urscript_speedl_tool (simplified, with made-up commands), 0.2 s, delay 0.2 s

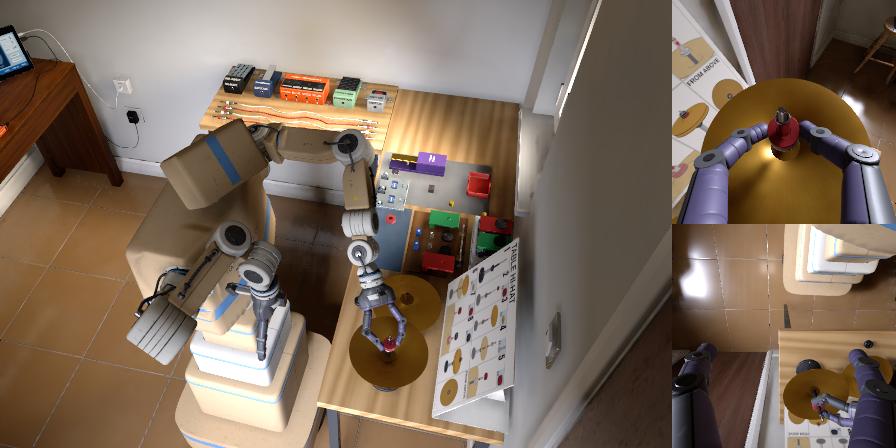R -162 1134 663, 0 100 0, 26 0 97, 126, tips 0 -74 146, 0 74 147. L 107 1296 707, 25 64 -73, -94 0 -33, 26, tips 0 21 146, 0 -21 146. Base. Camera 1467, -1 76 64, 100 2 0

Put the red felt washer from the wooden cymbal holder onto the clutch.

right: speedl(in_tool([0.000, 0.000, 0.000, 0.00, 0.00, 0.00]), a=5)
right: rq_move(0)
right: set_thumb([0.000, 0.000, 0.000])
right: set_index([0.000, 0.000, 0.000])
left: speedl(in_tool([0.000, 0.000, 0.000, 0.00, 0.00, 0.00]), a=5)
left: rq_move(198)
left: set_thumb([0.000, 0.020, 0.000])
left: set_index([0.000, -0.021, 0.000])
set_base([0.000, 0.000, 0.00])
